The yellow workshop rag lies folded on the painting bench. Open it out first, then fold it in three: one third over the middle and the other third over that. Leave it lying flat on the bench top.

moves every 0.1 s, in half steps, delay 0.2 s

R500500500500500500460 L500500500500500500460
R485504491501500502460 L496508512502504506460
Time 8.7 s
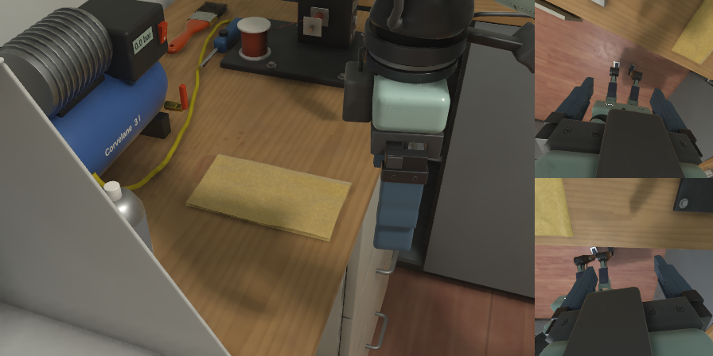C539 R540602442500600500513500599094e613547425 L525587348500600500513500599094e585549307

R465510478500500506460 L491522530506508515460
R434518460500500511467 L482538551510514524467
R410526444502500514500 L476548564511518532500
R393530434501498519500 L473552572513522536500
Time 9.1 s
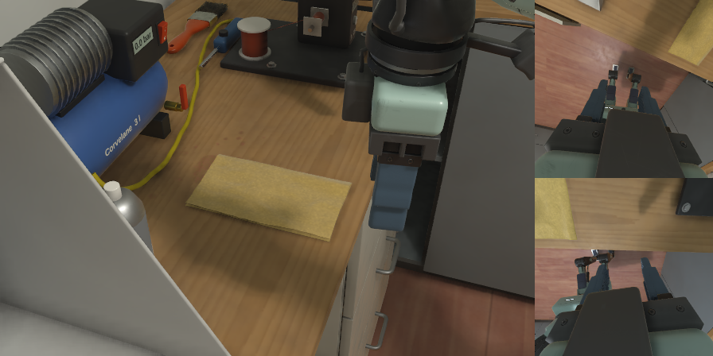C539 R537603440498600500513500599054e612548425 L524589350495600502515499599036e585548306

R384532428502498521500 L474554573513524538500
R384532427502498521500 L473556576513524538500
R384534427502500521500 L473556576513522538500
R384534427502500521500 L473556576515522537500
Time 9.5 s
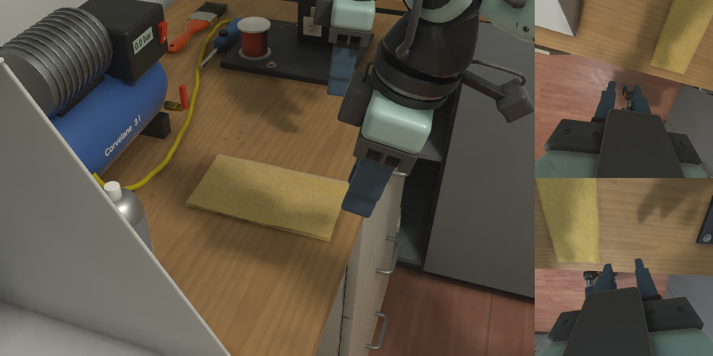C539 R519608430488599501512500599028e603552424 L520598362476596511528496596027e588547305

R384534427502500521500 L472556574515522537500
R384532427502498521500 L472556574516522539500
R384532428502498521500 L472556574514522540500
R385536430502500521500 L472560574513522538500
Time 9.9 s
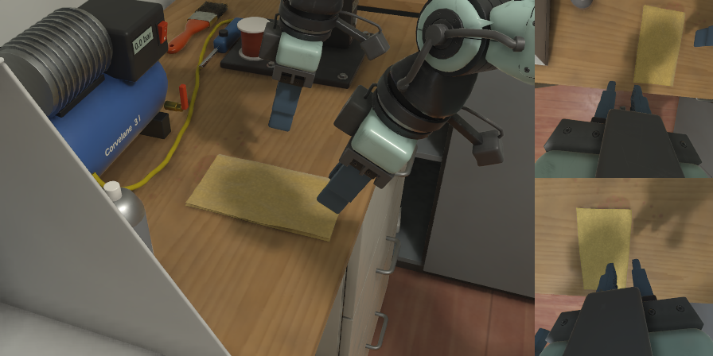C539 R500614417477597503512500599028e590559420 L515607375458588523541496591027e588546305

R388542433502500521500 L474566573513522536500
R411548446502500516500 L480568558511518528500
R444552464 L489566537508514519500
R474544485 L496548517
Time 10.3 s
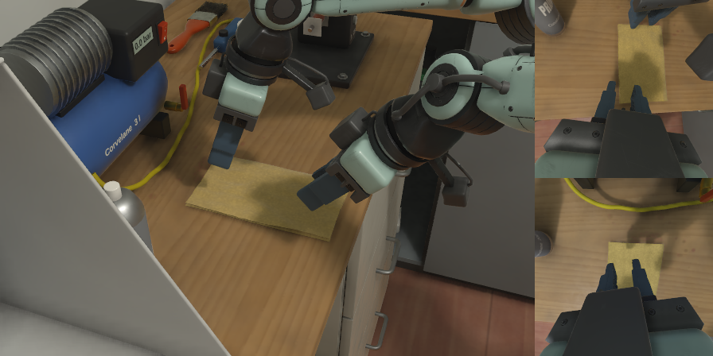C539 R480620406466594504511500599028e576570412 L511618388444575535553499585027e587547310

L500528506
hold
hold
hold
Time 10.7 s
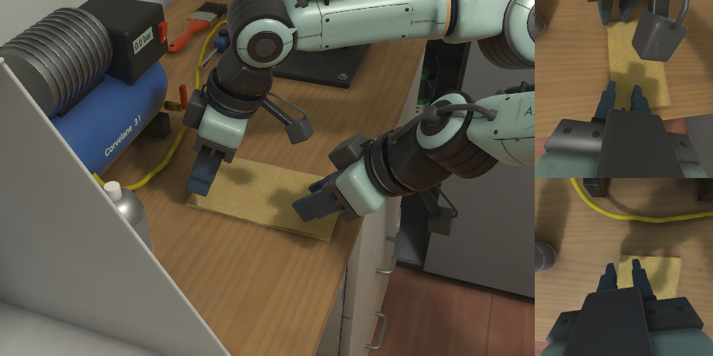C539 R475626403463593504511500599028e571576408 L510625391442571540557500582027e585549315

R501502502
R498512505 L499510503
R497524510 L499522507
R497532510 L499530509
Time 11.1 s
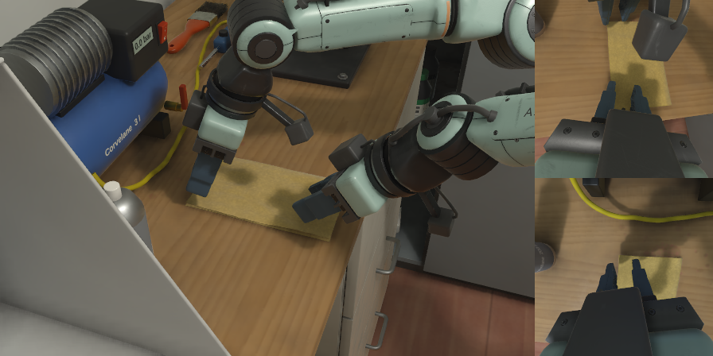C539 R475627403463593504511500599028e571576408 L510626391442571540556500583027e585549316

R499532507501502502500 L500532506500502500500
R499530503 L500530504
R500524500 L501528502
R500518500500500500500
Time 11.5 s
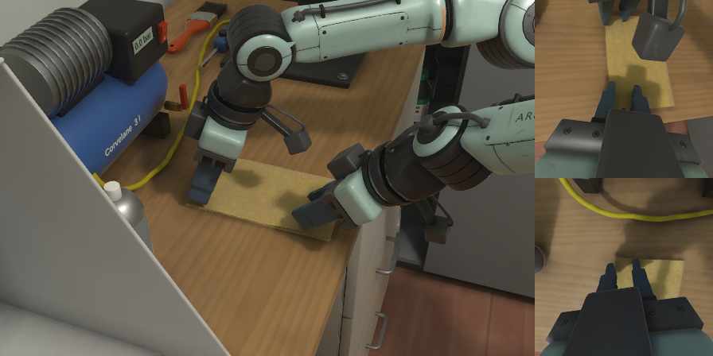C539 R475632404463593505512500599028e571576409 L510630392442571540557500582027e585550319

hold
L499508498499500498497
R500506500499500498497 L499508498499500498509
R500506500499500498490
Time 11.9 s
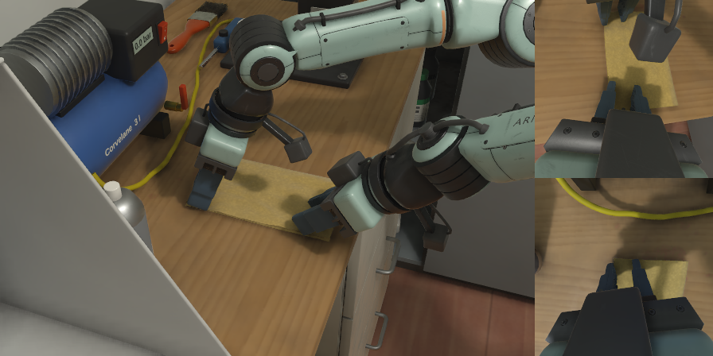C539 R475634404462593505512500599028e571576410 L510632393442570541557500582027e585550321

R500506500499500498505
R499506503500500500509
hold
hold
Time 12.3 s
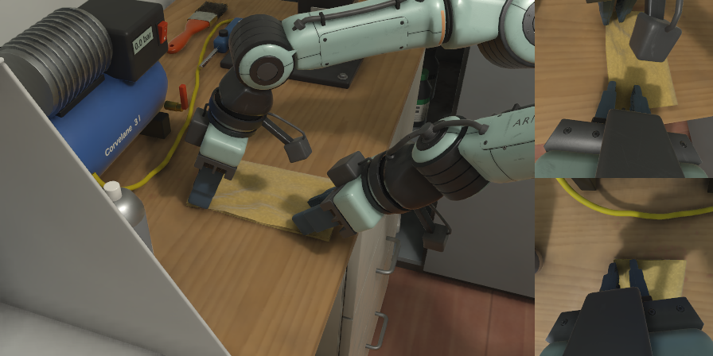C539 R475634404463593504512500599030e571576410 L510632393442570541557500582026e585550321

hold
R500504500 L499504498
L499502498
R500502500
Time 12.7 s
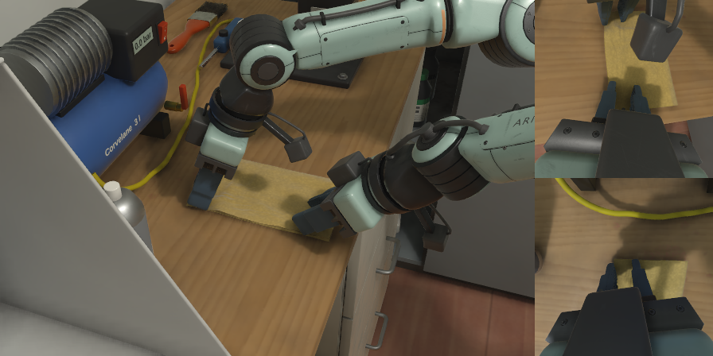C539 R475634404462592504512501599027e571576410 L510632393442570541557500582026e585550321

hold
hold
R500502500502500499497 L500502500500498500497
R501502502502500499508
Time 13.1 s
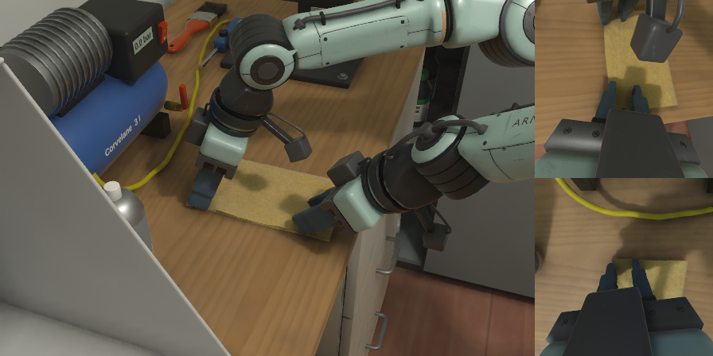C539 R475634404462593504512501599027e571576410 L510632393442571541557500582026e585550320

R500502504502500499497 L501502502
L502502504499500498497
R500504504
R502504504500500500496 L500502504500500500497
